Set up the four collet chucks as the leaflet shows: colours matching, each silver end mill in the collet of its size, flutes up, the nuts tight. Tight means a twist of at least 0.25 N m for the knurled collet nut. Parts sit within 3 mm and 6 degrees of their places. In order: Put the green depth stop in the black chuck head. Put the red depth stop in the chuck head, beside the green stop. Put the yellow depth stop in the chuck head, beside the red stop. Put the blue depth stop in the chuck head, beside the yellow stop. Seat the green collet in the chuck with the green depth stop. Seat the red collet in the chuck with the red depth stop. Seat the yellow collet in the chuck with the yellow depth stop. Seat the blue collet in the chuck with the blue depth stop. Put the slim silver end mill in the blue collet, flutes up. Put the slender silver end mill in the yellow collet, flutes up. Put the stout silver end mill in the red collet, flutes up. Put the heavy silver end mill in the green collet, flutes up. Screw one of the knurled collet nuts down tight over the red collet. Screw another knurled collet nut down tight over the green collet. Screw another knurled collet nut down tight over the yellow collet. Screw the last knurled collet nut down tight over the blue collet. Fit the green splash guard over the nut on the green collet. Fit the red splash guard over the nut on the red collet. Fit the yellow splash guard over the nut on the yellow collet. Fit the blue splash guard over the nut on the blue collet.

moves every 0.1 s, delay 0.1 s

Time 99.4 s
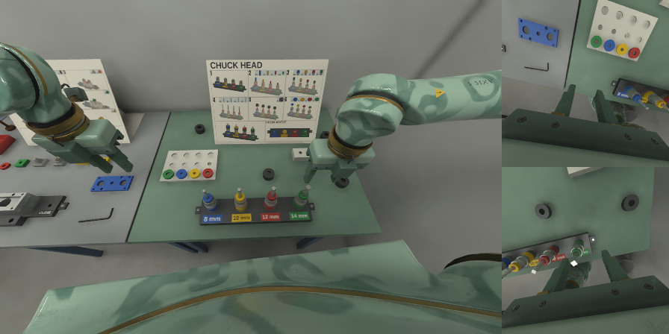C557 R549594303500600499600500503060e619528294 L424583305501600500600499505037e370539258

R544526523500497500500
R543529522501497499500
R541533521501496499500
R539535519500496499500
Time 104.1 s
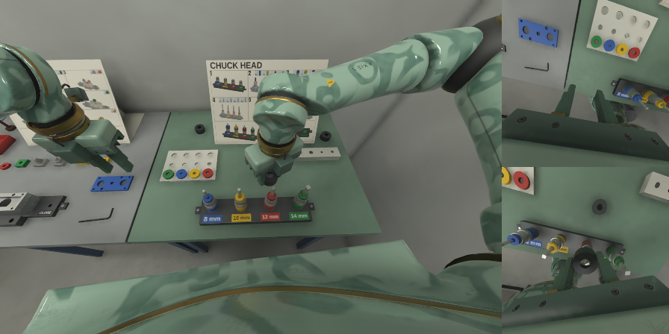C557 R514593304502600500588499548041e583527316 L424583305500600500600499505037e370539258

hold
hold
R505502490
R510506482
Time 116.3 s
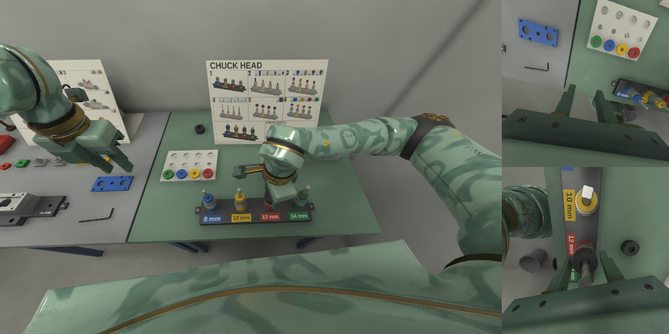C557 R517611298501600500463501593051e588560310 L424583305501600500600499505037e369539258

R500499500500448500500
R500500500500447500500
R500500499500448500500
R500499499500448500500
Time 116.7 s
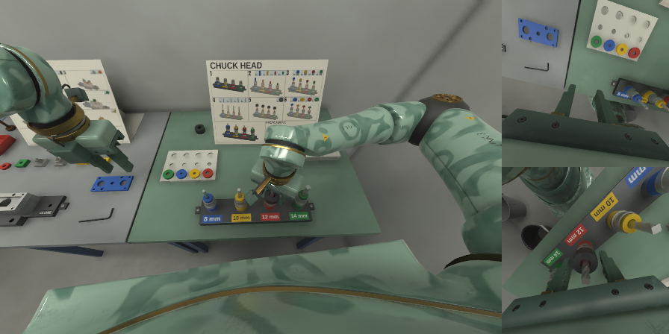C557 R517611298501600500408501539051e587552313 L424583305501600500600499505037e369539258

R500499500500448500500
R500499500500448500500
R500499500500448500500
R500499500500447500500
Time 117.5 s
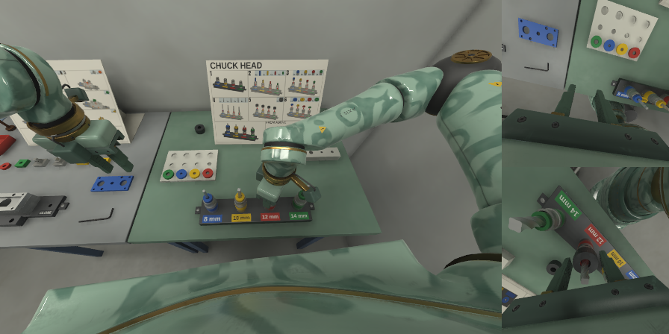C557 R517611298501600500461500408051e583536316 L424583305501600500600499505037e369539258

R500499500500448500500
R500499500500447500500
R500500499499448499500
R500500499500448499500
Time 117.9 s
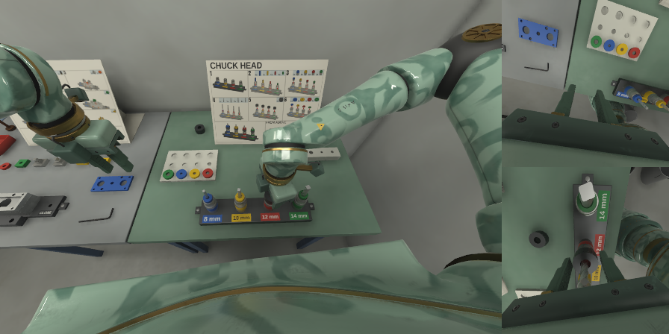C557 R517611298501600500538500407051e581529317 L424583305501600500600499505037e369539258

R500499500500448500500
R500499500499448500500
R500500500500460500500
R500500500500480500500
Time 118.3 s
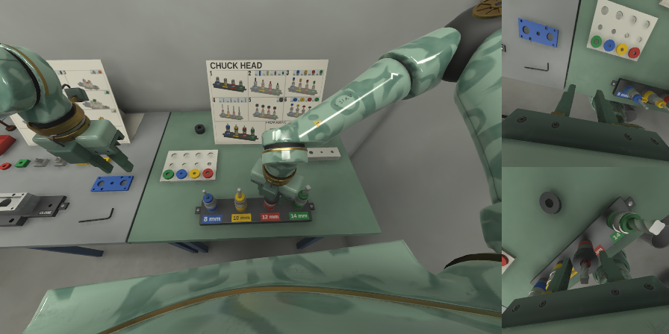C557 R517611298501600499592499461051e577522317 L424583305501600500600499505037e369539258

hold
hold
hold
R500500499500501500480
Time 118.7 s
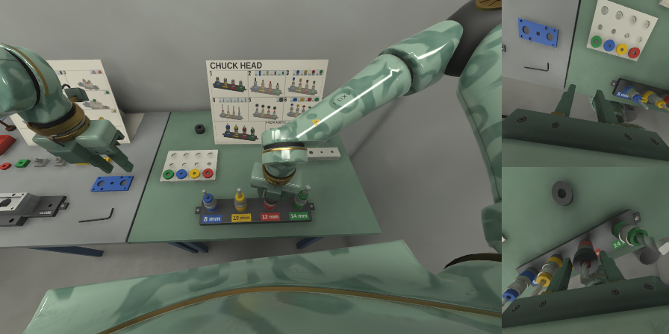C557 R517611298501600499597499478051e577521317 L424583305501600500600499505037e369539258

hold
hold
hold
R500500500500511500500
R500500500500532500500
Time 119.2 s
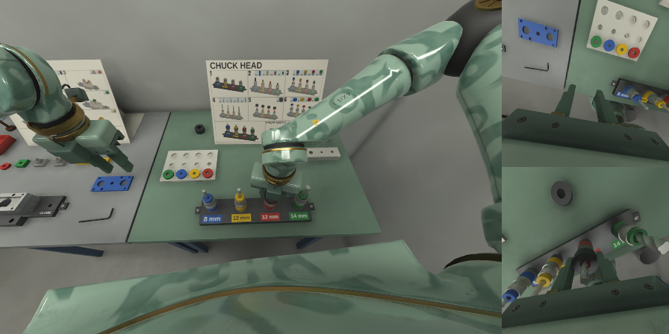C557 R517611298501600499597499477040e577521317 L424583305501600500600499505037e369539258

R500500500500548500500
R500500500500552500500
R500500500500552500500
R500500500501552500500
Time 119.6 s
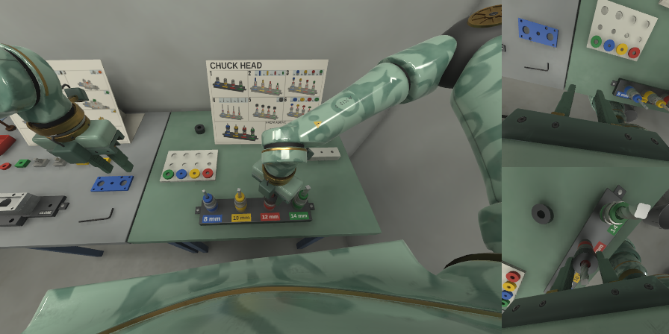C557 R517611298501600499567499425040e579526317 L424583305501600500600499505037e369539258

R500500500501552501500
R500500500501553501500e506514499
R500499500501552500500
R500499500501552500500
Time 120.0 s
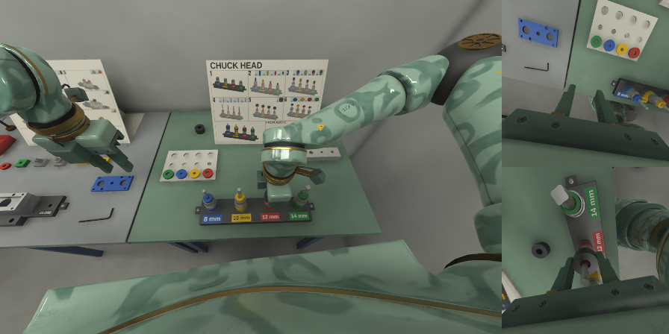C557 R518611298501600499495499400040e582533317 L424583305501600500600499505037e369539258

R500499500501552500500
R500499500501552500500
R500499500501553500500
R500499500501553500500
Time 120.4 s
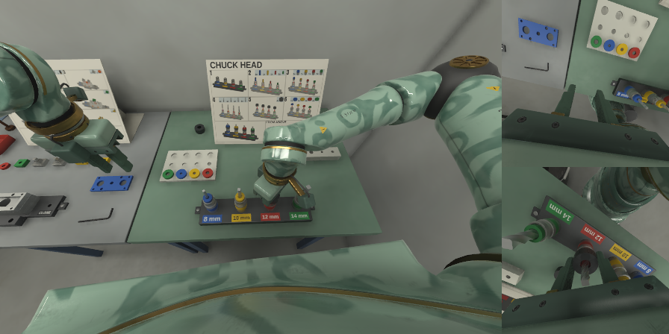C557 R517611298501600499426500433040e585540316 L424582305501600500600499505037e369539258

R500499500501552500500
R500499500500552500500
R500499500500553500500
R500499500500553500500
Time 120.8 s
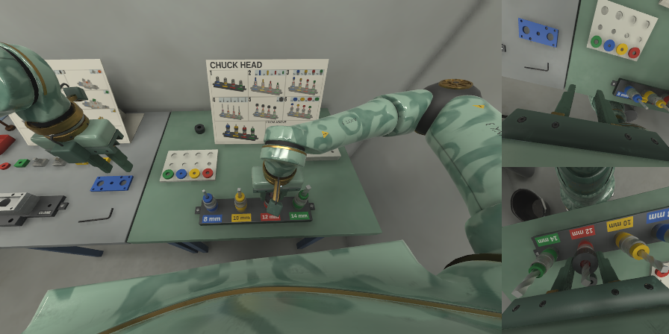C557 R517611298501600499400501505040e587548314 L424582305501600500600499505037e369539258

R500499500500552500500
R500499500500553500500
R500499500500552500500
R500499500500552500500
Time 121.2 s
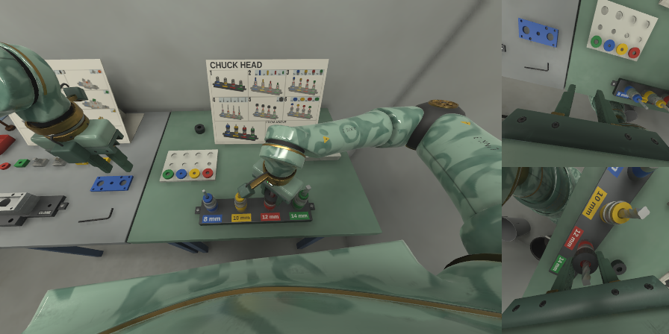C557 R517611298501600499433501575040e587556311 L424582305501600500600499505037e369539258

R501499500500552500500
R501499500500553500500
R501499500500540500500
R501499500500519500500
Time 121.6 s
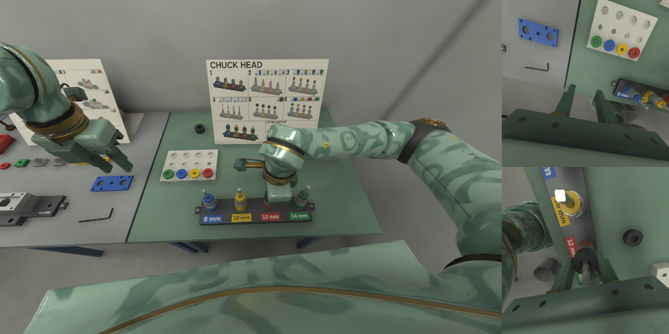C557 R517611298501600500506500600040e588565308 L424582305501600500600499505037e370539258

R501499500500505500500
hold
hold
R501499500500499500511
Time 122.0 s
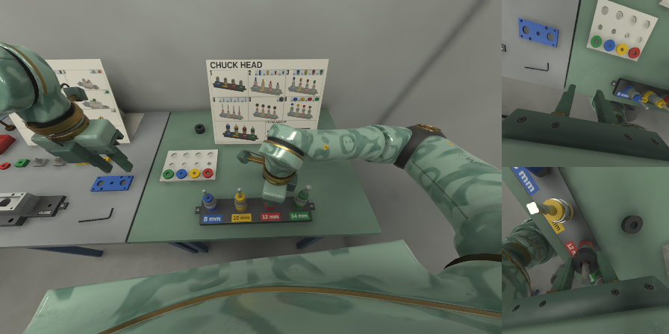C557 R517611298501600500523500597040e587566308 L424582305501600500600499505037e370539258

hold
hold
hold
R500500499500488500500
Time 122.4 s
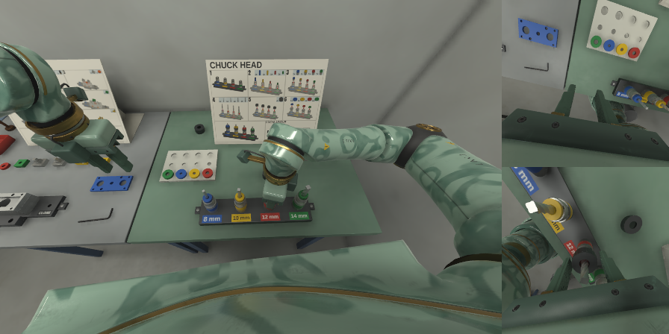C557 R517611298501600500523500597051e587566308 L424582305501600500600499505037e369539258

R500499499500466500500
R500499499500451500500
R500500499500447500500
R500500500500447500500
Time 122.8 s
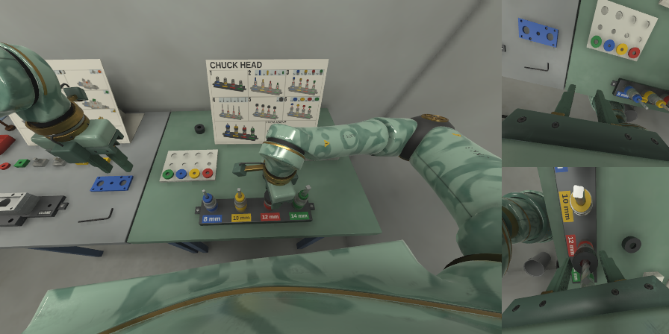C557 R517611298501600499471501596051e588562310 L424582305501600500600499505037e369539258

R500499500500446500500
R500499500500447500500
R500499499500446500500
R500499499500447500500
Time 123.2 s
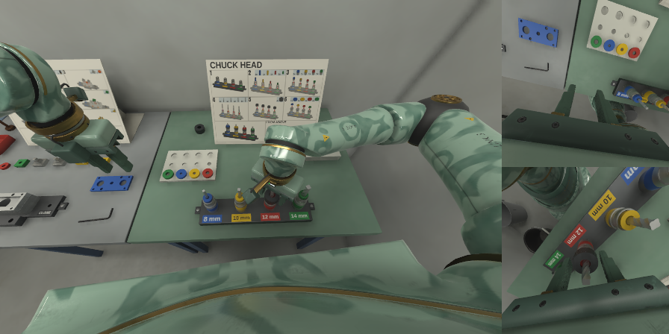C557 R517611298501600500411501545051e587553312 L424582305501600500600499505037e369539258

R500499500500447500500
R500500500500446500500
R500500500500447500500
R500499500500446500500
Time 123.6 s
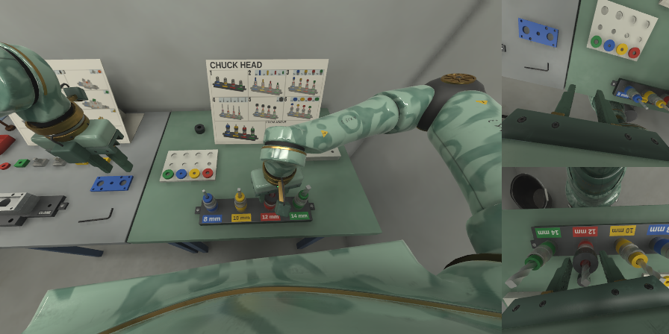C557 R517611298501600500406501467051e586545315 L424582305501600500600499505037e369539258

R500499500500447500500
R500499499499446500500
R500499499499446500500
R500499500500446500500
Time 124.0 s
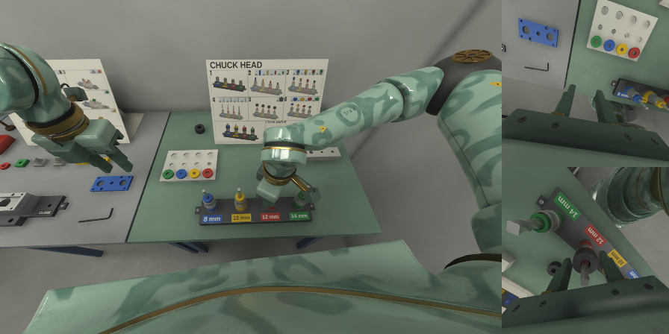C557 R517611298501600499459500409051e584537316 L424582305501600500600499505037e369539258

R500500500500447500500
R500500500500447500500
R500499499500446500500
R500499499500446500500
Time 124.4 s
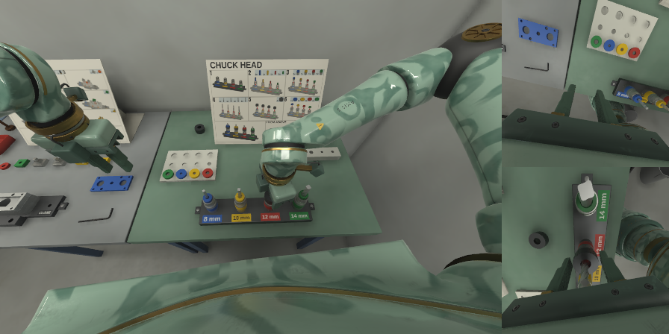C557 R517611298501600500537500407051e581530317 L424582305501600500600499505037e369539258

R500500500500446500500
R500500500499446500500
R500499500499446500500e491479499
R500499500500447500500
